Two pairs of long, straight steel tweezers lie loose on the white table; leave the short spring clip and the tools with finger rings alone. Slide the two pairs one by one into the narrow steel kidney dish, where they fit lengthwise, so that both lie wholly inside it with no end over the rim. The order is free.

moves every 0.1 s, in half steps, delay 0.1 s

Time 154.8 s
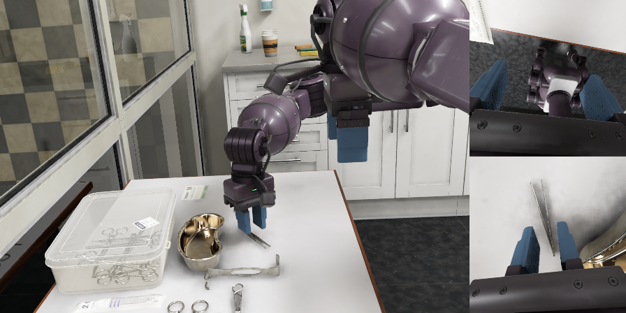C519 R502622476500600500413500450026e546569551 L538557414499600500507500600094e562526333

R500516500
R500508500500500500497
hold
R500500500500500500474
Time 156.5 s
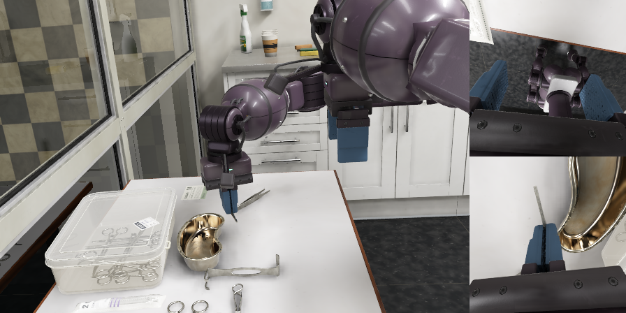C519 R487608472501600500401501483002e541563539 L538558414500600500507501600094e562527333

R432506478500528503500
R447506482500518503500
R470504491
hold
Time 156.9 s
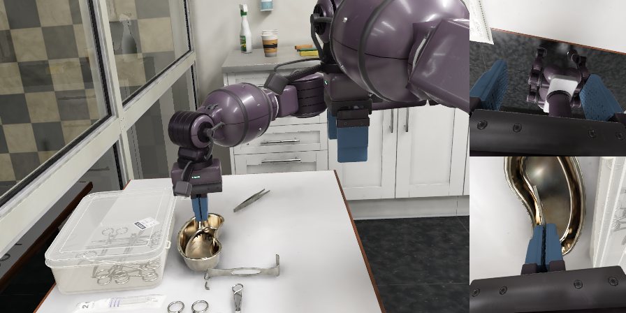C519 R476609468501600500400501498002e539562529 L538557414499600500507500600094e562526333

hold
R499500501500502500500
hold
R500502500500500500500
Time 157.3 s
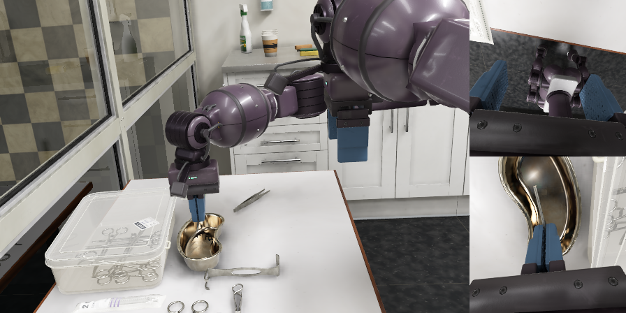C519 R475609468501600500400501499002e539562528 L538557414499600500507500600094e562526333

R500510500
R501528501
R500546500
R500554500
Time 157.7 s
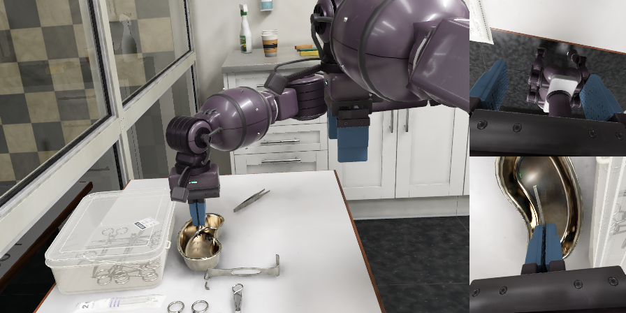C519 R476613468501600500400501498002e539563528 L538557414499600500507500600094e562526333

R500550500501498501500
R501544499
R500534500
R500528500
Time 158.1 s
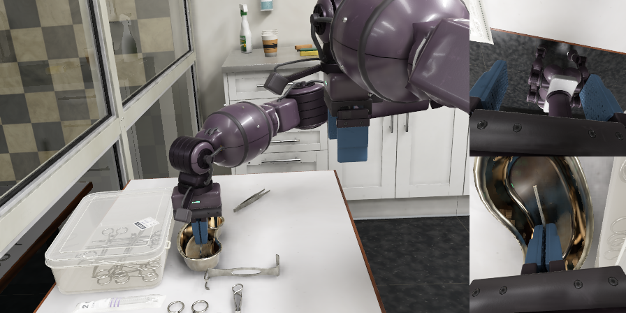C519 R476623468500600501400500497002e539569527 L538557414499600500507500600094e562526333

R499518501499500501511
R500508500
hold
hold
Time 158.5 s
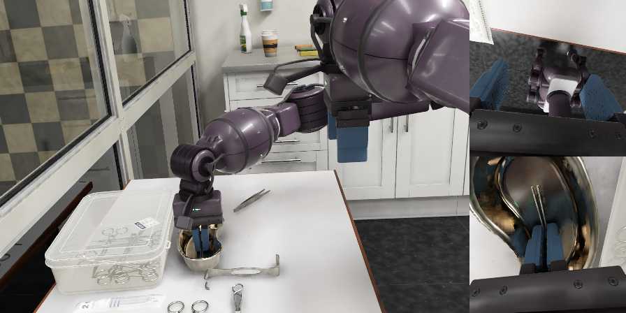C519 R476626468500600500400500497011e539571527 L538557414499600500507500600094e562526333

hold
hold
hold
hold
R500476500
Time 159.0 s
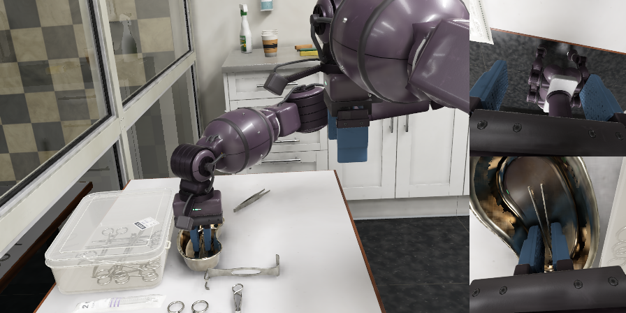C519 R476626468500600500400500497013e540571527 L538557414499600500507500600094e562526333

R500450500500502500500
R500416503500506500500
R507406513501512499507
R520422545501526499500
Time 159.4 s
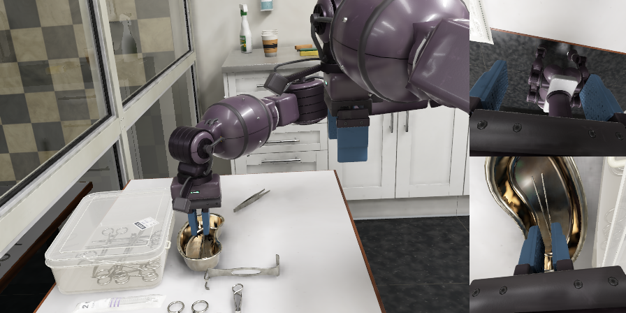C519 R476614469499600500400499500013e539566528 L538557414499600500507500600094e562526333

R538456582499540499513
R547492607499550499500
R550512612500552497519e541500618
R551522605501550499500
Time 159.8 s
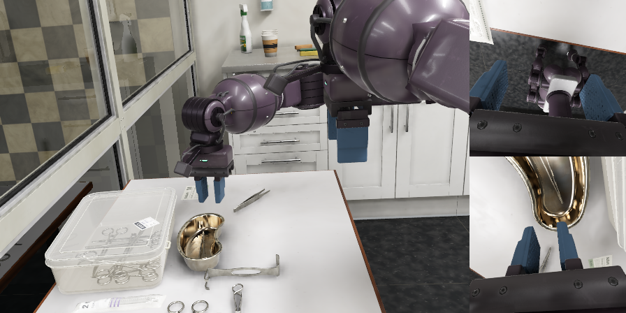C519 R483606485500600500404500528032e542561545 L538558414500600500507500600094e562527332

R547520601501546499504
R542520589500540500500
R532516576499532499500
R529512562500520497500
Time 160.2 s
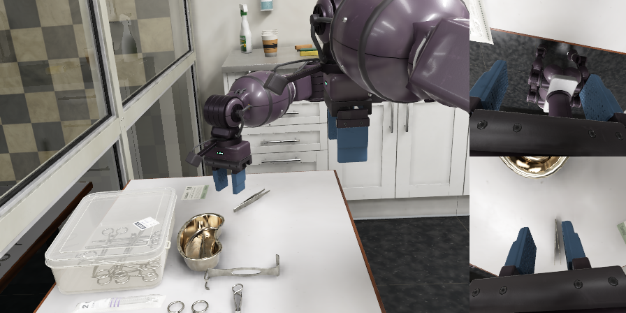C519 R492610504500600500417500555036e552562565 L538558414500600500507500600094e562526333

R522508549501512499500
R515508528
R504504510500502500500
R500500500
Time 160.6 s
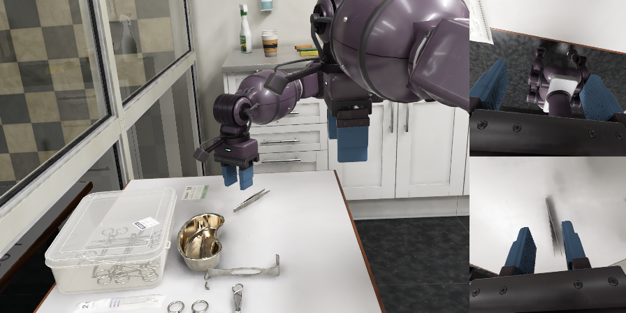C519 R496612512500600500421500562036e558562573 L538557414499600500507500600094e562526333

hold
hold
R513508518
R525520538500500500496
R532534548
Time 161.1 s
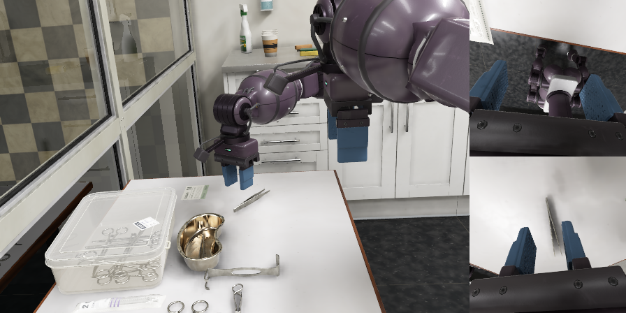C519 R497612515500600501421500562036e560562576 L538558414500600500507500600094e562526333

R527540541500498500493
R519544527
R509544514500500500500
R501536504
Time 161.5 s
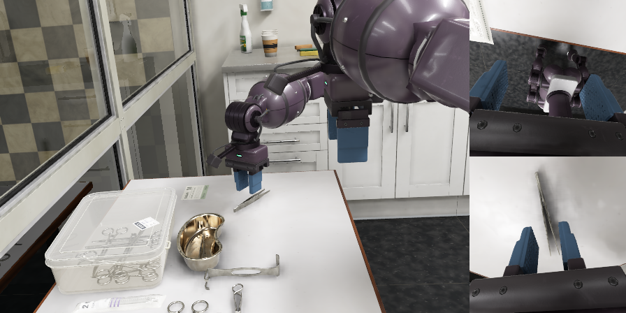C519 R502620522500600500421500561029e565565581 L538557414499600500507500600094e562526333

R501528501
R500514500
R500506500
R499500499500500500497
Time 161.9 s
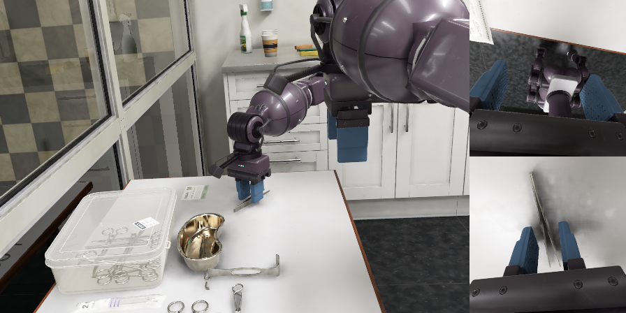C519 R502625522500600500421500561029e565567581 L538557414499600500507500600094e562526333

R500500500
hold
R500500500500500500471
R500500500
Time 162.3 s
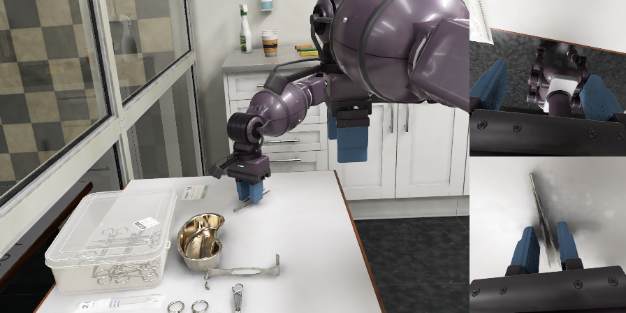C519 R502625522500600500421500561019e565567581 L538557414499600500507500600094e562526333

hold
hold
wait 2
R500474500
R500444497500498500500
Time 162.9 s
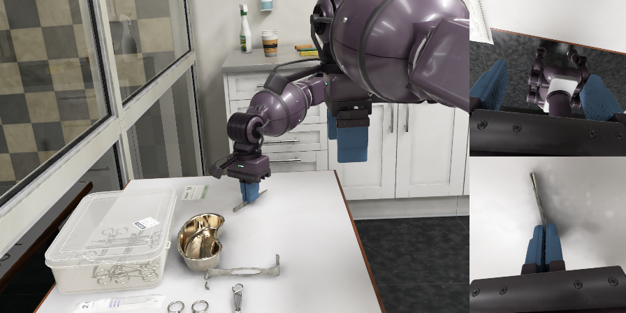C519 R502625522500600500421500561002e565567581 L538557414499600500507500600094e562526333

R490412482500490503500e490458493
R480408461501482504500e474460475
R458436426503472508500e450478446
R442476396503464508500
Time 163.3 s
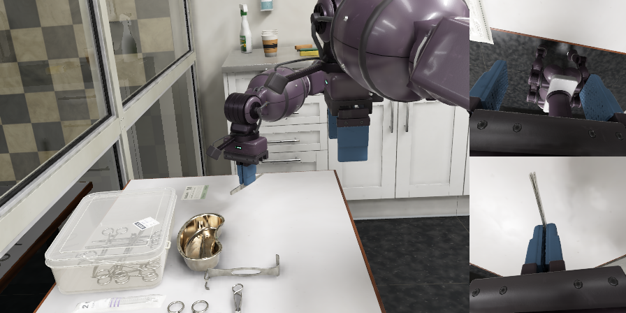C519 R500610518498600501417498556002e563560579 L538557414499600500507500600094e562526333

R433500379504458510500
R432502378503456511500
R436500382503458511500
R439504388503462511500
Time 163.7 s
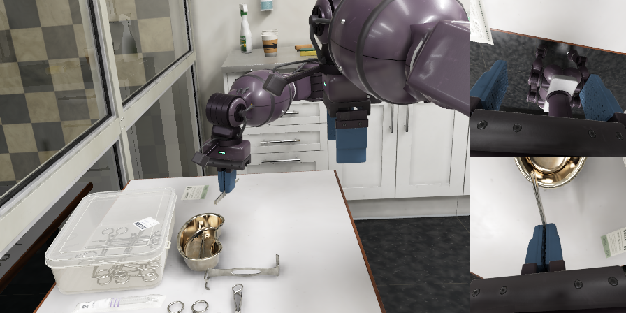C519 R486608493491600501404491528002e547562555 L538557414499600500507500600094e562526333

R443506400502468510500
R452506414503476508500
R462502433502484507500
R471502447501490504500
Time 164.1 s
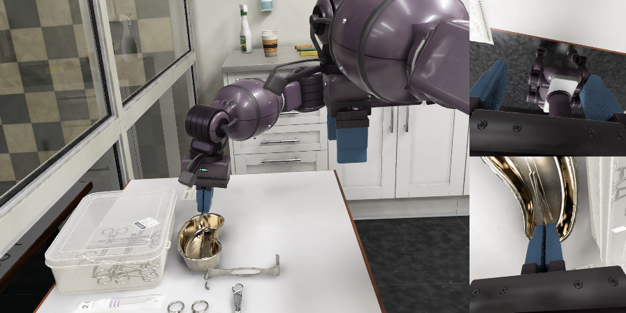C519 R476609474486599501401486508002e540562536 L538557414499600500507501600094e562526333

R481502471499494501500
hold
hold
hold
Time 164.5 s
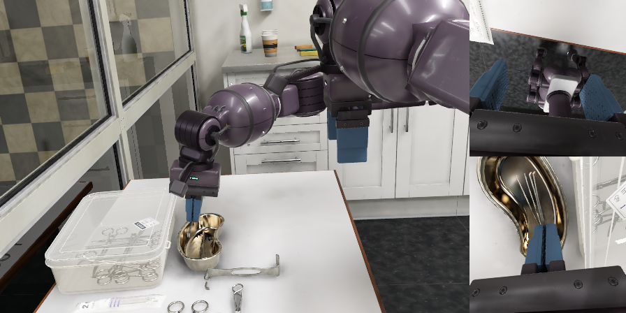C519 R473609468485599500401485504002e539562532 L538558414499600500507500600094e562526333

hold
R501518499
R503534500501500501500
R503548500
